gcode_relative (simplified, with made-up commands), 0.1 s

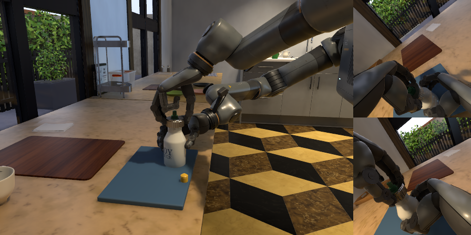R 560 281 69, 1 93 -38, 100 0 1, 51, tips 17 10 124, 26 77 125, 6 77 124, -15 74 121. L 558 285 137, 0 1 -100, -95 -30 0, 39, tips 17 -16 123, 26 -72 125, 6 -72 125, -13 -40 62. Camera 332 902 313, 32 -91 -26, -94 -34 0

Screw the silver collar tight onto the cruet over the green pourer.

T1 G91 G1 X-0.1 Y0.0 Z0.0 A0.0 B0.0 C0.0 S36.3
T2 G91 G1 X-0.6 Y-0.2 Z-0.2 A0.2 B-0.1 C-9.5 S24.7
T2 M100 (thumb) -1.0 0.5 -0.2
T2 M100 (ring) 0.0 0.0 -1.7
